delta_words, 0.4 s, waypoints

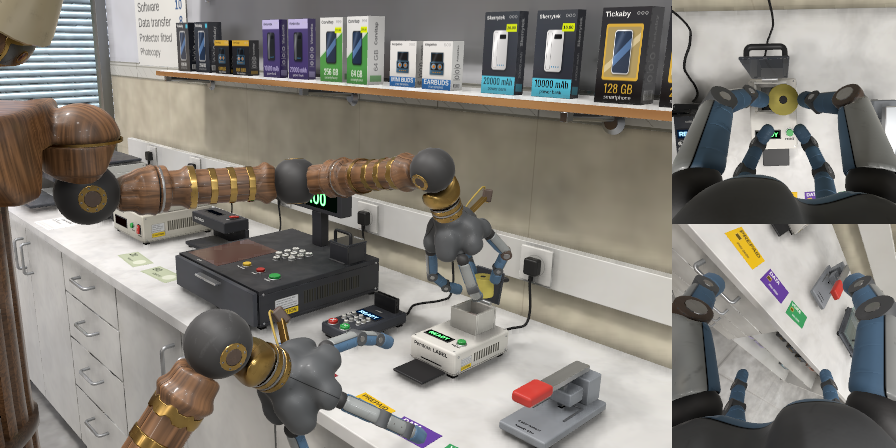R 32 521 873, 60 62 51, 70 -10 -71, 195, tips 0 -110 179, 109 0 179, 0 109 179, -109 0 179. L 283 473 1285, 38 87 30, 92 -35 -16, 56, tips 0 40 178, 40 -2 179, 0 -36 177, -35 0 177. Camera 1531, 0 26 96, 100 0 0

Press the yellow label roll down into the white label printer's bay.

R right 1 tipaway 0 L left 12 down 20 away 21 tipleft 1 close 3t500497499i495504499m500500500r499500500
